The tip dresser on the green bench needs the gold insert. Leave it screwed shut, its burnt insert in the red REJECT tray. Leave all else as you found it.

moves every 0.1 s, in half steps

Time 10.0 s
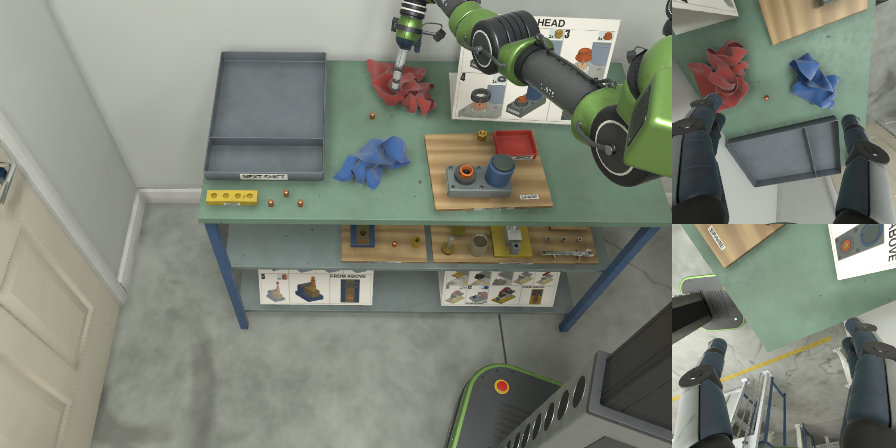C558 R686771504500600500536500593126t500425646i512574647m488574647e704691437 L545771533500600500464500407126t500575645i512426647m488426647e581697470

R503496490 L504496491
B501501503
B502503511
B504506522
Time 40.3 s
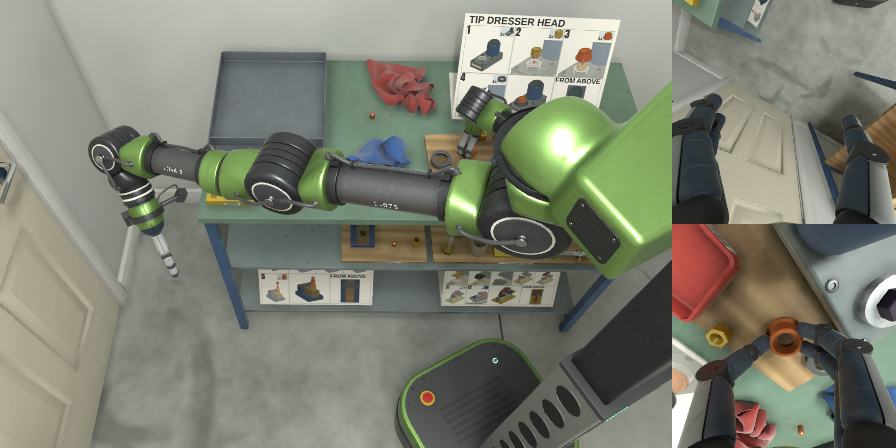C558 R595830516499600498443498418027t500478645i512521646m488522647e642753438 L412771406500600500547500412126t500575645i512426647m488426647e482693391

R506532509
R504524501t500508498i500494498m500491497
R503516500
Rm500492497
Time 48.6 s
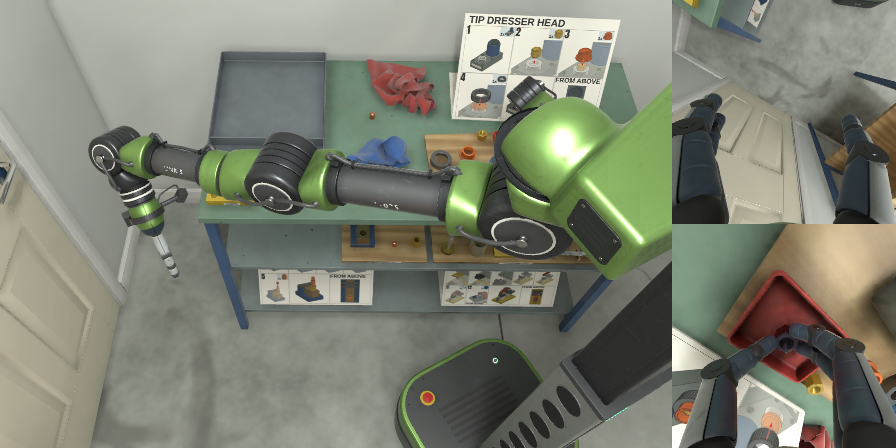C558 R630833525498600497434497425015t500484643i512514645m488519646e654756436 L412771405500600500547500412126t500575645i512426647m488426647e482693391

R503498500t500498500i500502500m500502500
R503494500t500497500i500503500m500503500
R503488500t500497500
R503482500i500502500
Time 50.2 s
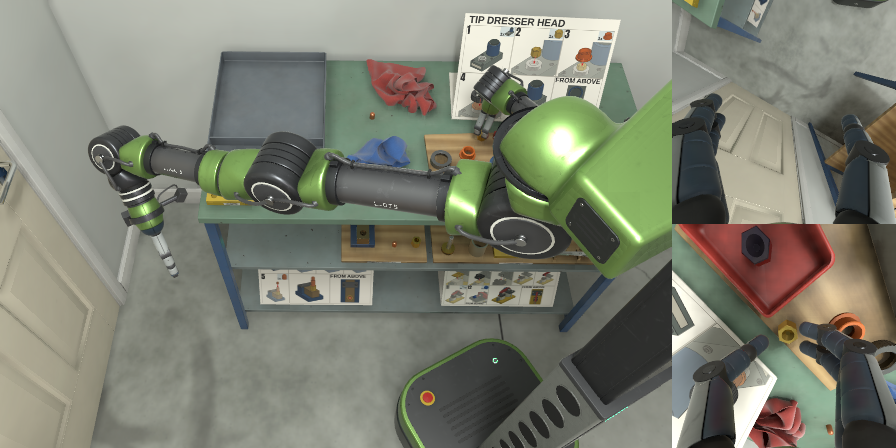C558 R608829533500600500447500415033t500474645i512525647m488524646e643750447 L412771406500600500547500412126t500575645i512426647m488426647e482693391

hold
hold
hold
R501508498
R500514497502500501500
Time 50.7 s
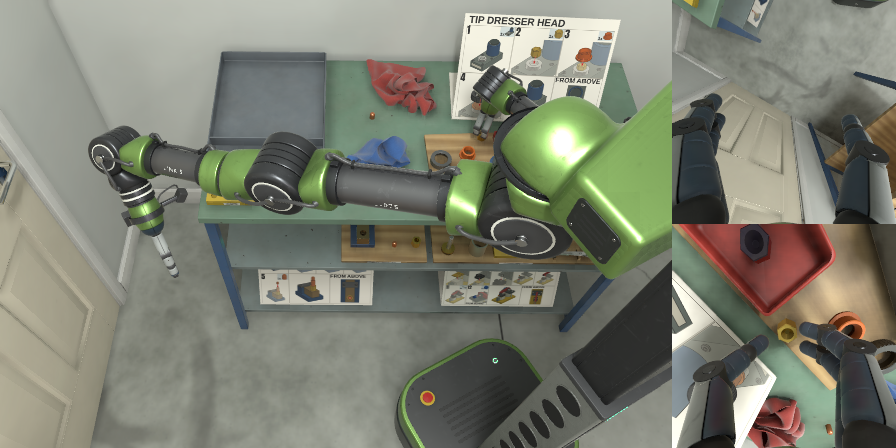C558 R608829533500600500448500415033t500474645i512525647m488524646e643750447 L412771406500600500547500412126t500575645i512426647m488426647e482693391

R500522497
R500524497t500502500i500497500m500498500
R501520498t500506499i500495499m500496500
R503516500t500503500i500497500m500498500
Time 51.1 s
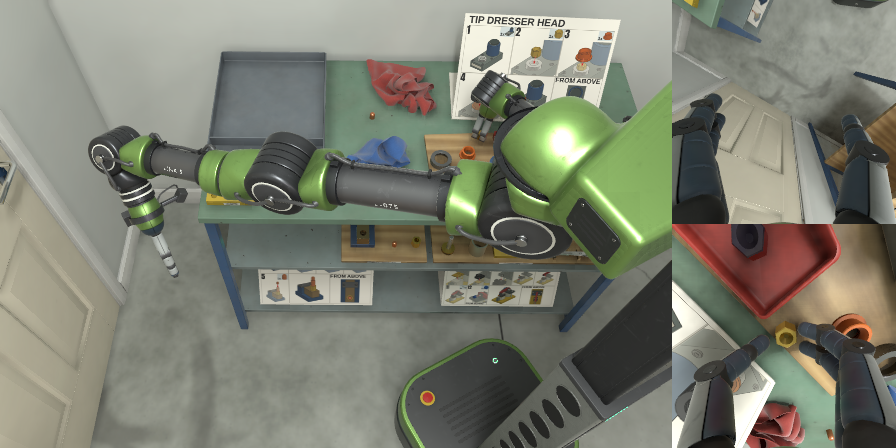C558 R607833533500600500448500415029t500476645i512523646m488523646e642750447 L412771406500600500547500412126t500575645i512426647m488426647e482693391

R503508500t500504500i500495500m500496500
R503504500500502500500t500503501m500496501
Rt500504500i500496500
R503500500500500500500t500501500i500499500m500499500
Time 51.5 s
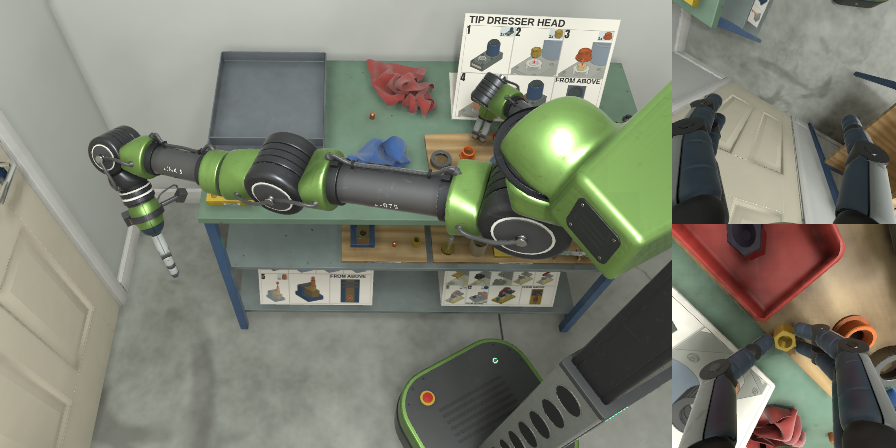C558 R607834533500600500447500415021t500481645i512518647m488519647e642749448 L412771406500600500547500412126t500575645i512426647m488426647e482693391

Rt500508497i500494498m500494498
Rt500513494i500489496m500490496
R504496498500498500500t500514494i500488496m500489496
R503490500t500513495i500488496m500489496
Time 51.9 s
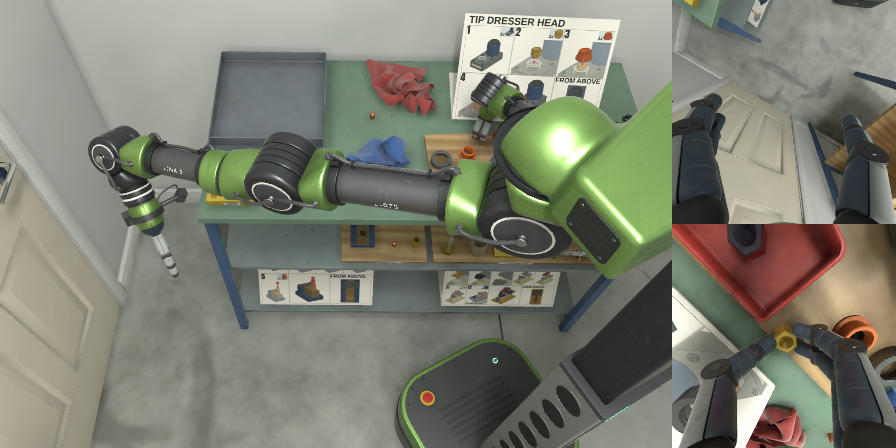C558 R607834533500600500448500415016t500484644i512517646m488518646e642749448 L412771406500600500547500412126t500575645i512426647m488426647e482693391

R502484497t500514495i500487496m500487496
R501476496m500487495
R493468475499492502500
R482460453499484502500t500513495i500489496
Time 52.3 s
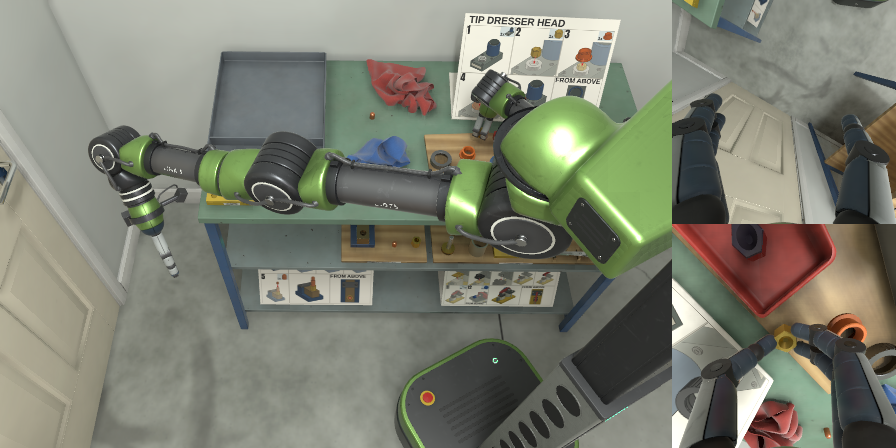C558 R607831532500600500449500414016t500484644i512516646m488518646e642750446 L412771406500600500547500412126t500575645i512426647m488426647e482693391

R467456419499470502500t500512495m500489496
R454452393497460500500t500511496i500490496
R446452373497452500500m500490496
R442454365496448502500
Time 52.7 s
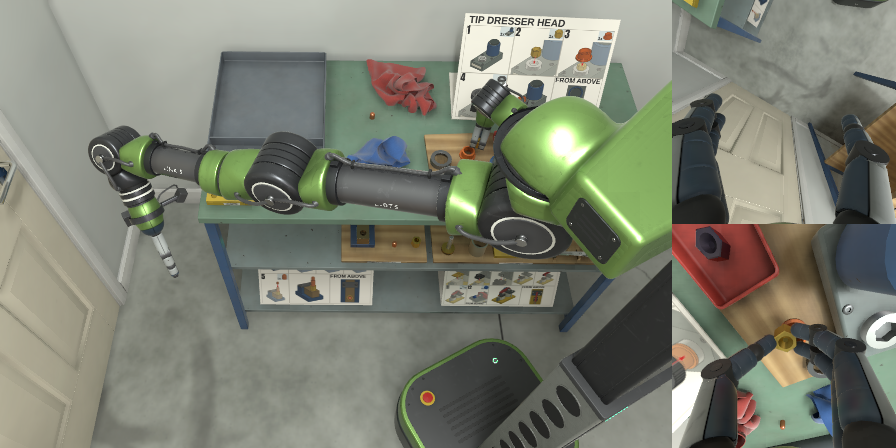C558 R600823515500600499468499405016t500484644i512516646m488518646e647755434 L412771405500600500547500412126t500575645i512426647m488426647e482693391

R443462363496448502500i500491497m500490497
R444470369496450502500t500510497
R455486388496458502500
R464500413496468502500
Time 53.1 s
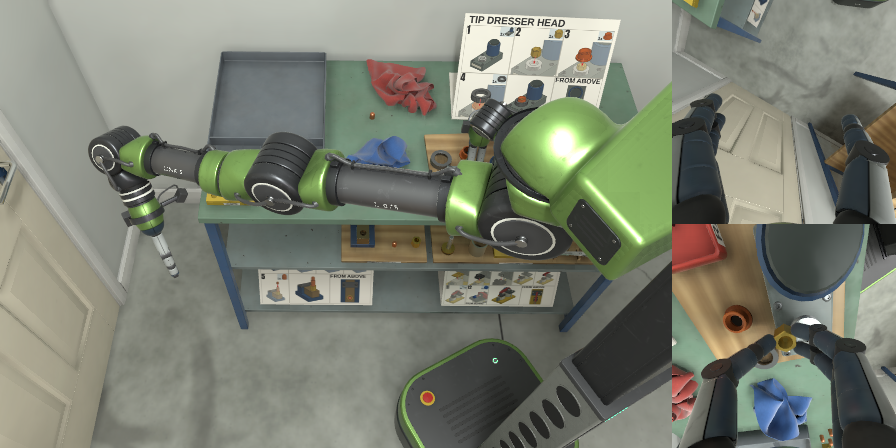C558 R592819498500600498491498400016t500483645i512516646m488517646e654758422 L412771405500600500547500412126t500575645i512426647m488426647e482693391

R478506445497480500500
Rt500509497i500492497m500492497
R497502488i500493497
R501500496499498502500t500508497m500493497
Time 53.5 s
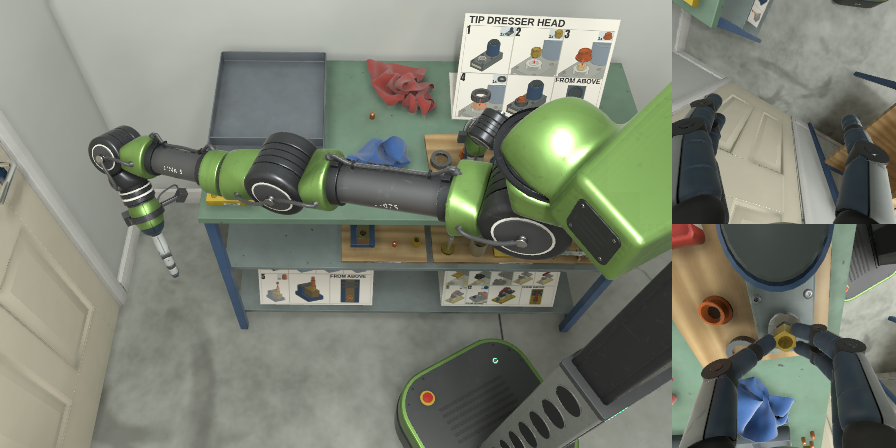C558 R589820491500600497500497400017t500483645i512516646m488517646e655759419 L412771406500600500547500412126t500575645i512426647m488426647e482693392

hold
Ri500493498
Rt500509496i500492497m500492497
R503500500t500510496m500491497
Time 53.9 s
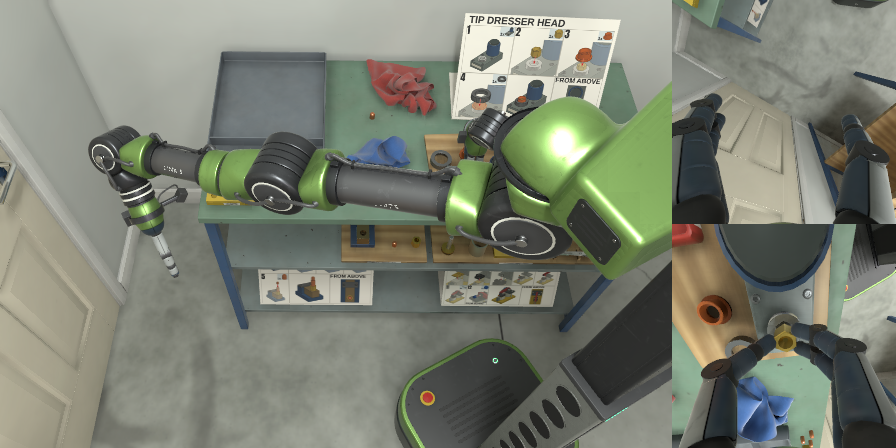C558 R589820491500600497500497400016t500483644i512516646m488518646e656759419 L412771406500600500547500412126t500575645i512426647m488426647e482693392

R504504498t500511496i500491497m500490497
R504508498t500512496i500490497m500489497
R504510498i500489496
R503512500m500489496
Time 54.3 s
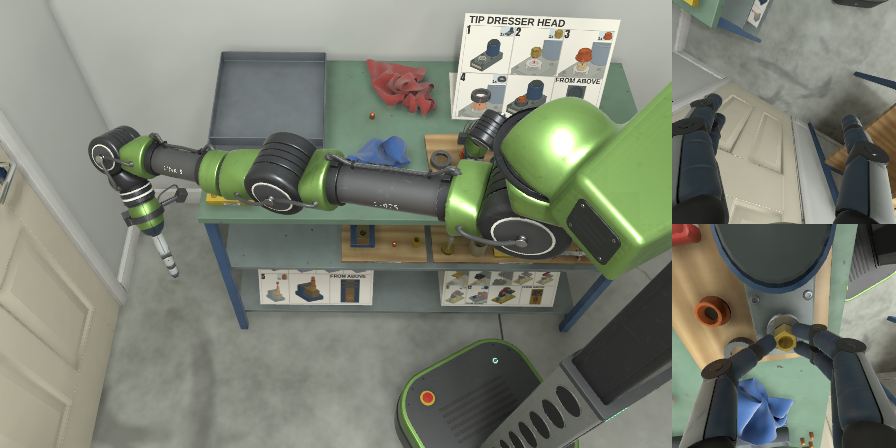C558 R589821491500600497500497400016t500483644i512516646m488517646e656759419 L412771406500600500547500412126t500575645i512426647m488426647e482693392

R503514500t500511496i500490496m500490496
R503514500
R503512500t500509497i500491497m500491497
Ri500492497
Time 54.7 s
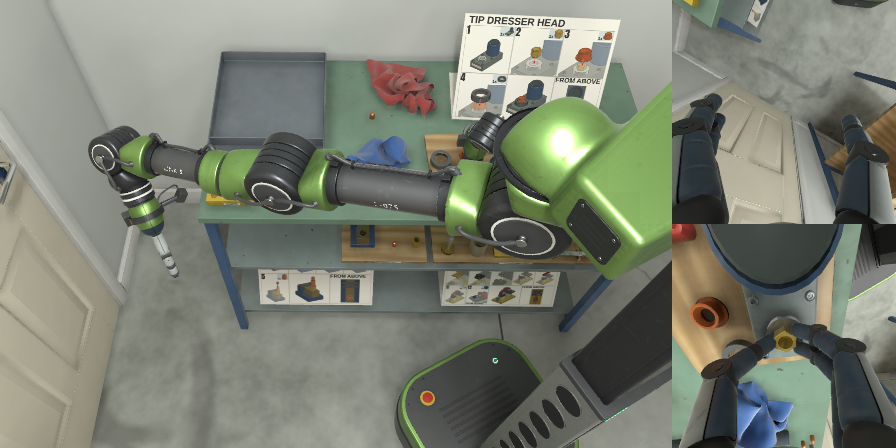C558 R589823491500600497500497400016t500483645i512516646m488517646e655759419 L412771406500600500547500412126t500575645i512426647m488426647e482693392

Rm500492497
hold
hold
Rt500505499i500496499m500496499
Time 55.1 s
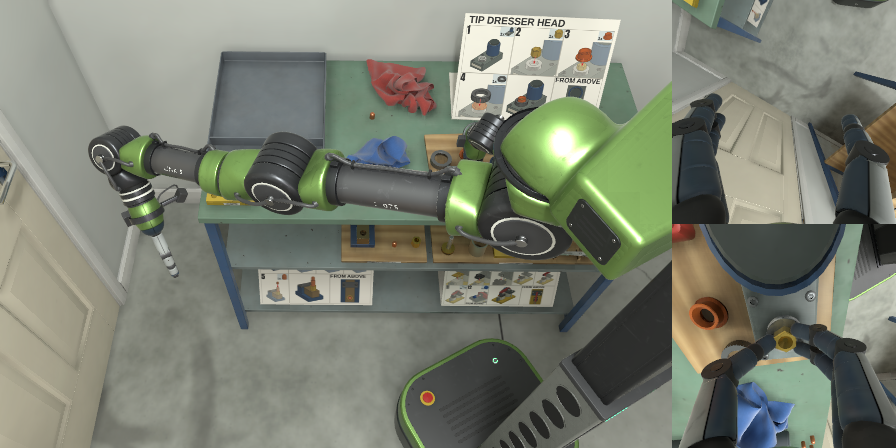C558 R589824491500600497500497400016t500483645i512516646m488518646e655759419 L412771406500600500547500412126t500575645i512426647m488426647e482693392

Rt500499500i500499500m500499500
Rt500499500i500502500m500501500
Rt500498500i500503500m500503500
R503494500t500497500i500504500m500504500
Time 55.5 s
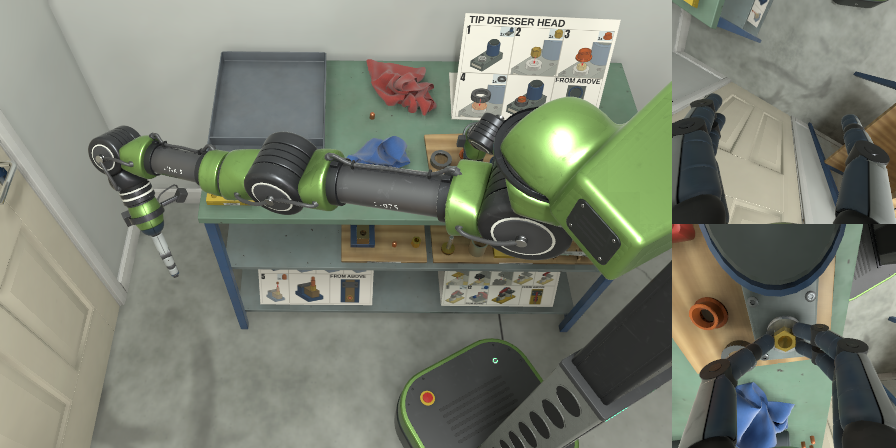C558 R589824491500600497500497400021t500481645i512518646m488520647e655759419 L412771406500600500547500412126t500575645i512426647m488426647e482693392

R503488500t500497500i500504500
R503482500t500497500m500502500
R503476500t500496500i500504500m500503500
R505470511500506500500t500491500i500509500m500508500
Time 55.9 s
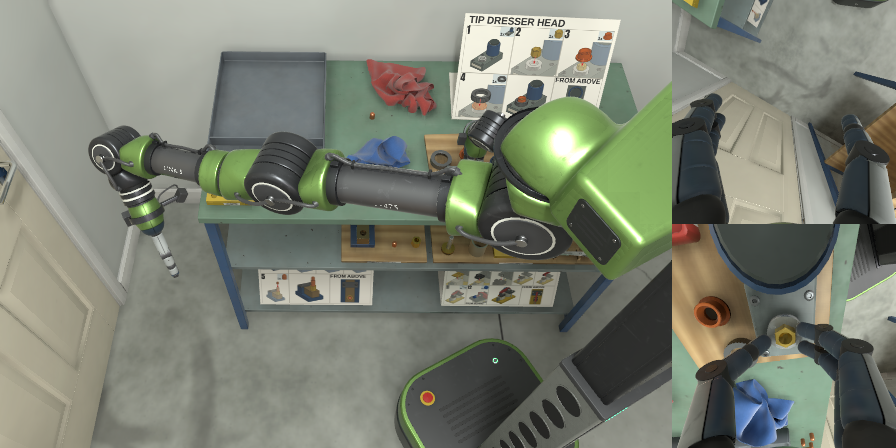C558 R589821491500600497500497400030t500476645i512523646m488523647e656759419 L412771406500600500547500412126t500575645i512426647m488426647e482693392

R508470523500514500500
R513474544500528500500t500494500
R518484557501538498500i500503500
R521498570501544498500
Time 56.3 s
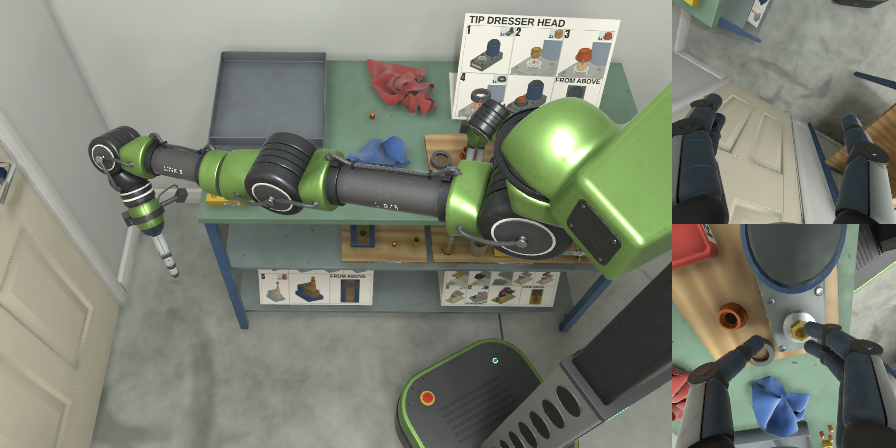C558 R591818497499600497486497401044t500469645i512530646m488530647e653758422 L412771405500600500547500412126t500575645i512426647m488426647e482693392

R522508575501548498500
R522516575503550500500
R521524574503550500500
R521532567503548500500
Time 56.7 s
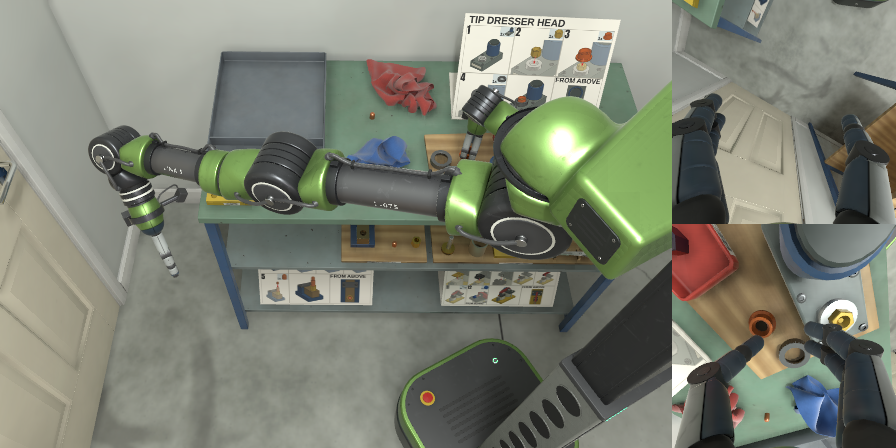C558 R593821509499600498461497408044t500469645i512530646m488530647e647756430 L412771406500600500547500412126t500575645i512426647m488426647e482693392

R519538558501546498500
R516542543501538498500
R511540530501528498500
R507528515
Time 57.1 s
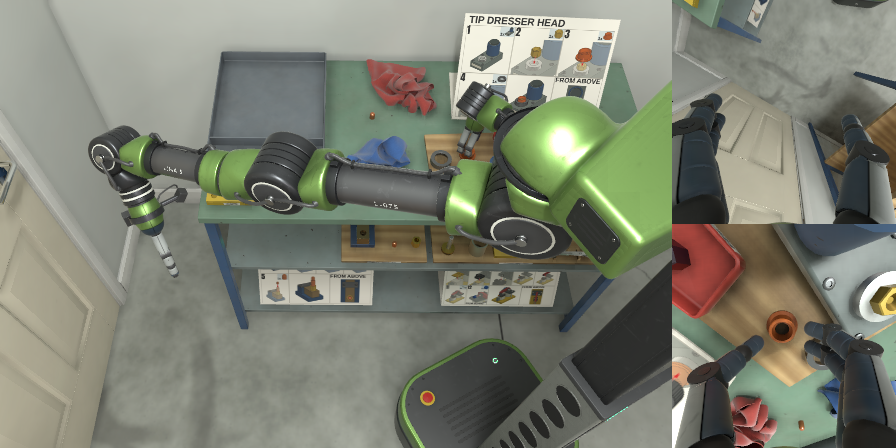C558 R595827516499600498443498418044t500469645i512530646m488530647e642753438 L412771406500600500547500412126t500575645i512426647m488426647e482693391

R504514505502508501500
hold
R503500500
R503500500
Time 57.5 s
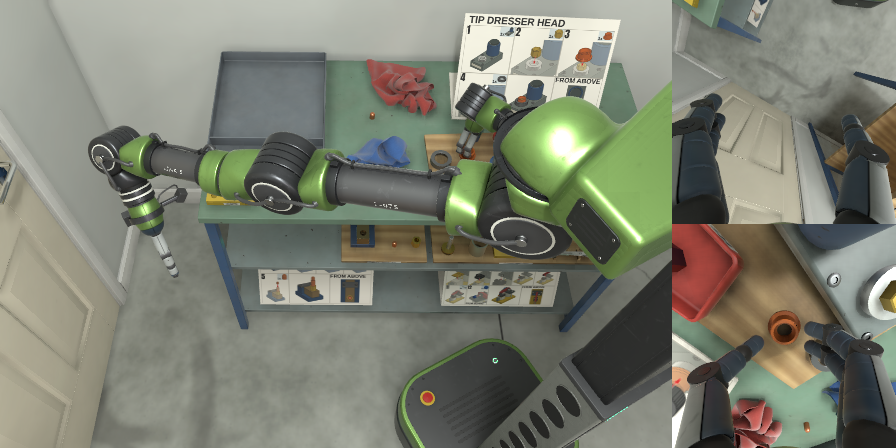C558 R595829517499600499441498419044t500469645i512530646m488530647e641752439 L412771406500600500547500412126t500575645i512426647m488426647e482693391

hold
hold
R503508500
R504516498
R504526498
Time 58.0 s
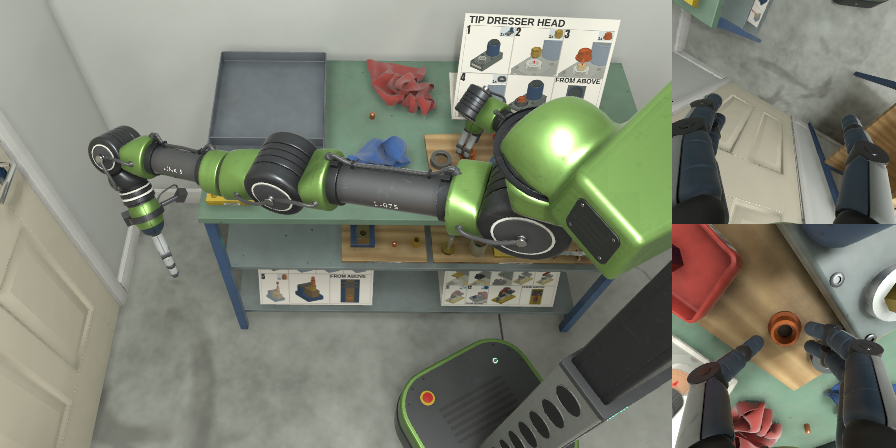C558 R595830517499600499441498419044t500469645i512530646m488530647e641752439 L412771406500600500547500412126t500575645i512426647m488426647e482693391

R504528498t500503500i500497500m500497500
R503524500t500506499i500496499m500495499
R503518500t500503500i500497500m500497500
R503510500500502500500t500504500i500496500m500495500
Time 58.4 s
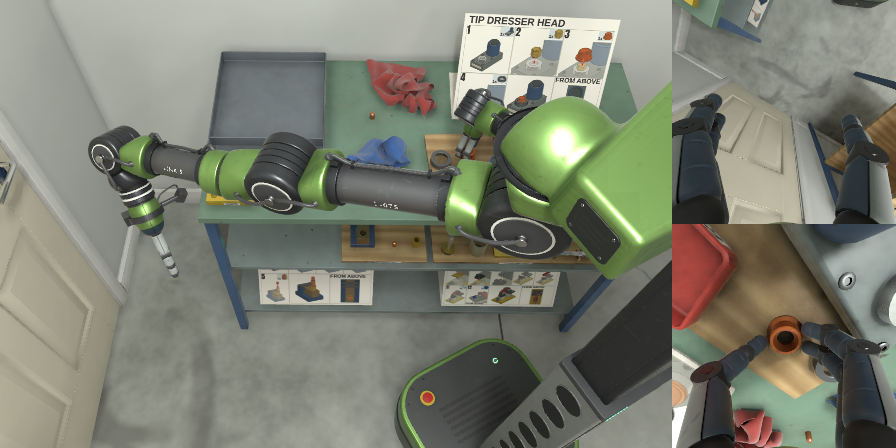C558 R596834517499600499441498419037t500473645i512527646m488527646e640752440 L412771406500600500547500412126t500575645i512426647m488426647e482693391

Rt500503501
R501502498t500504500i500496500m500495500
Rt500503500i500496500
Rt500505499m500496499
Rt500514495i500491498m500490497
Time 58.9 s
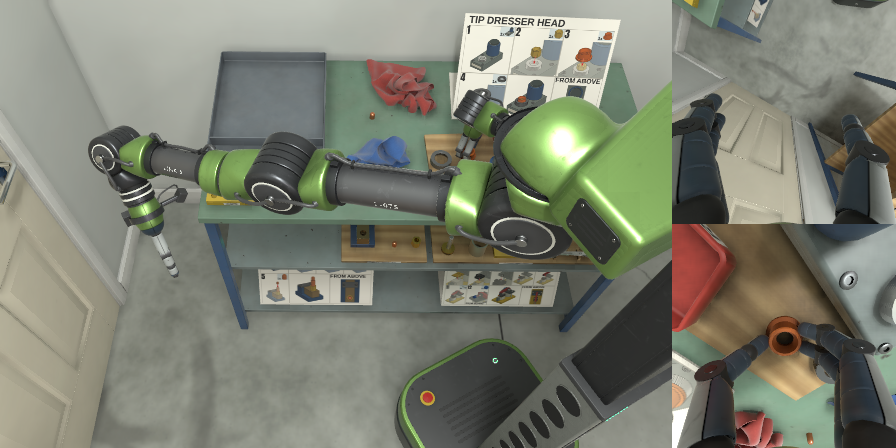C558 R595835517499600499441498419030t500476645i512523646m488523647e640752441 L412771406500600500547500412126t500575645i512426647m488426647e482693391

R503496500500498500500t500522491i500485495m500484494
R503492500t500520492
R503484500i500485495m500483494
R502478497
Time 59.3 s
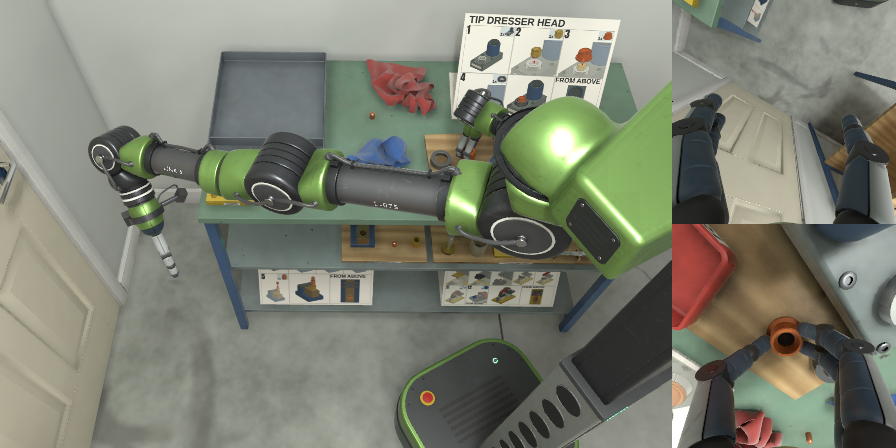C558 R595834517499600498441498419027t500479644i512522646m488523646e640752440 L412771406500600500547500412126t500575645i512426647m488426647e482693391

R501466488500494500500t500517494
R498458479500486500500
R494448464500474500500
R489442450500462500500
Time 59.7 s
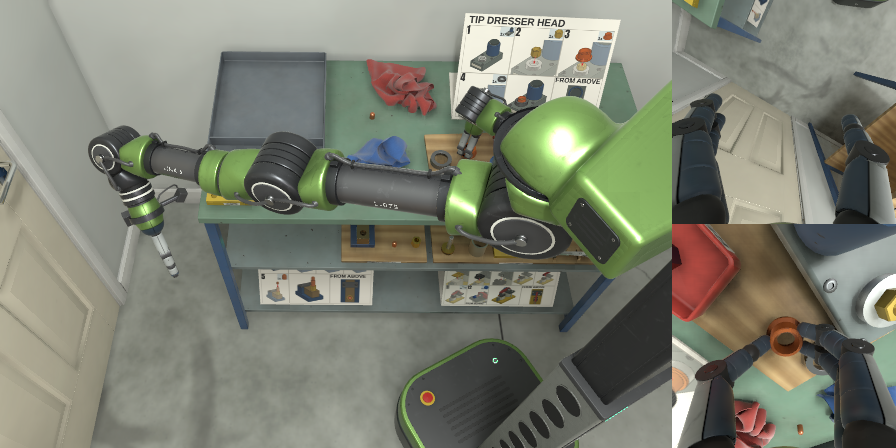C558 R595828514499600498446498416027t500479644i512522646m488522646e642754437 L412771406500600500547500412126t500575645i512426647m488426647e482693391

R487438439500456500500
R485438432500452500500
R485442428500450500500
R482448426499450502500
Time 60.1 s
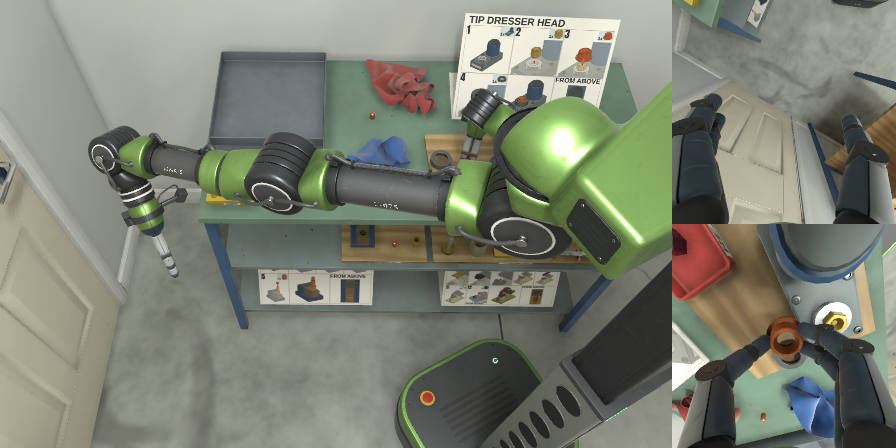C558 R592819505500600499468499405027t500479644i512522646m488522646e648757427 L412771405500600500547500412126t500575645i512426647m488426647e482693391

R483462424499450502500
R484480427499454502500
R488504442500462500500
R492522460500472500500
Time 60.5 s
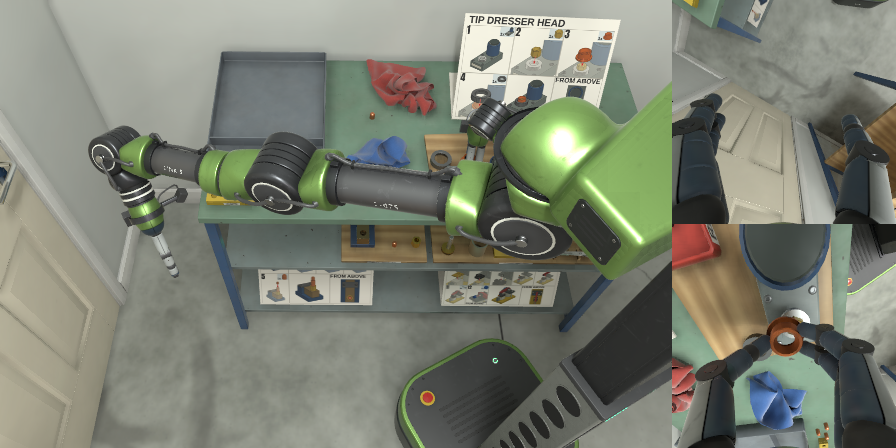C558 R590815493500600498493498400027t500479644i512522646m488522646e654759420 L412771405500600500547500412126t500575645i512426647m488426647e482693392

R496524478
hold
R502506497
hold
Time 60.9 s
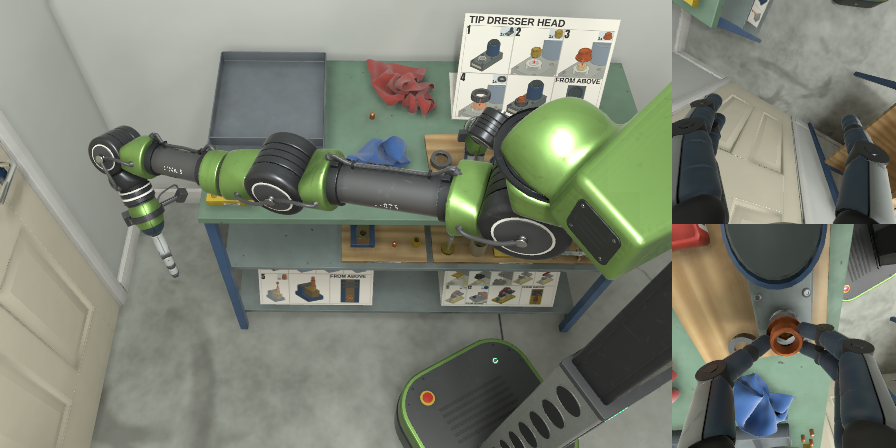C558 R589818491500600498500498400027t500479644i512522646m488522646e656759419 L412771406500600500547500412126t500575645i512426647m488426647e482693392

hold
R504502501
R503504502
R503510502
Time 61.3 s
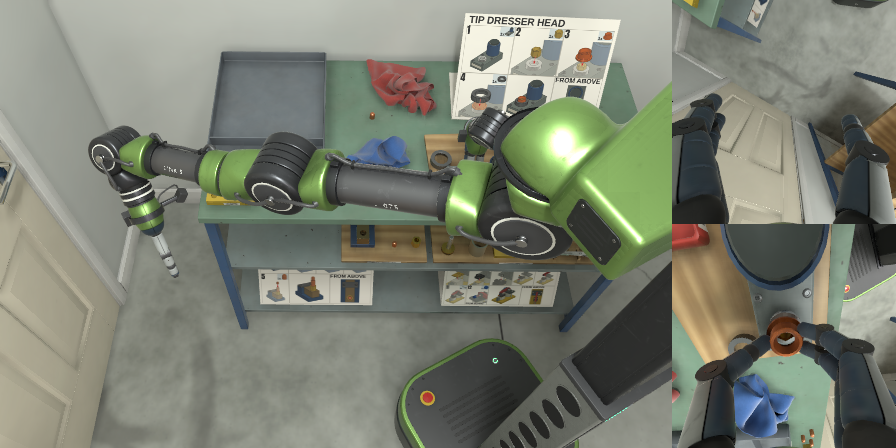C558 R589818491500600498500498400027t500479644i512522646m488522646e656759419 L412771405500600500547500412126t500575645i512426647m488426647e482693392

R502512501
R503516500
R503518500
R503518500
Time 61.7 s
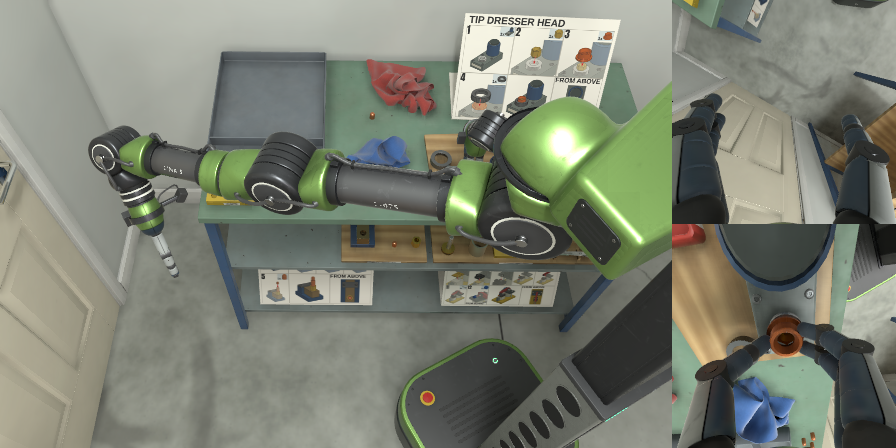C558 R589821491500600498500498400027t500479644i512522646m488522646e656759419 L412771406500600500547500412126t500575645i512426647m488426647e482693392

R503516500
hold
hold
hold
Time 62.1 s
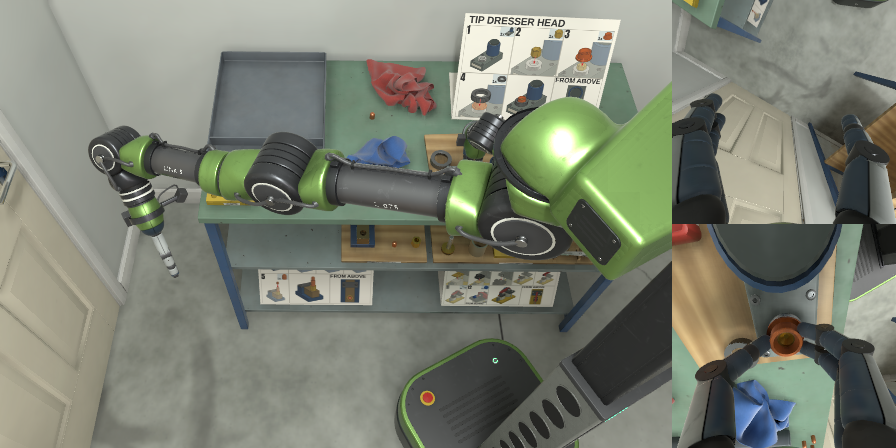C558 R589823491500600498500498400027t500479644i512522646m488522646e655759419 L412771405500600500547500412126t500575645i512426647m488426647e482693392

hold
Rt500508498i500492498m500491498
Rt500501500i500499500m500499500
Rt500499500i500502500m500502500
R503498500t500498500i500503500m500503500
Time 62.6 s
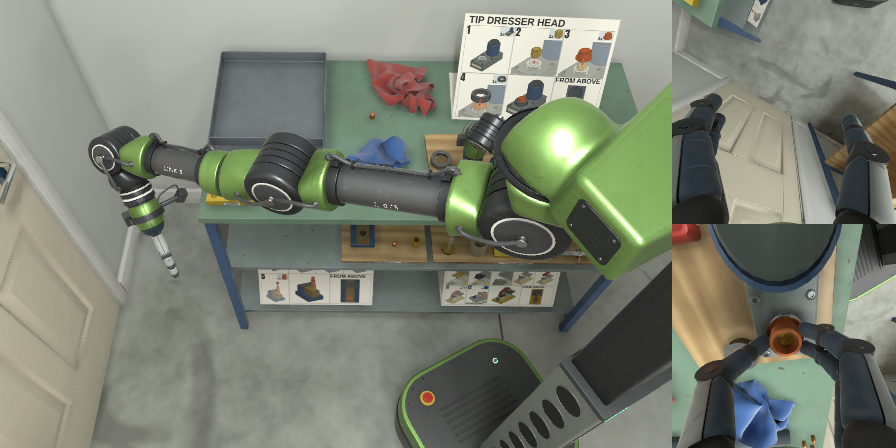C558 R589823491500600498500498400030t500477645i512524646m488524647e655759419 L412771405500600500547500412126t500575645i512426647m488426647e482693392

R503494500t500497500i500504500m500503500
R503486500
R504478498m500502500
R503470500t500496500i500503500m500504500
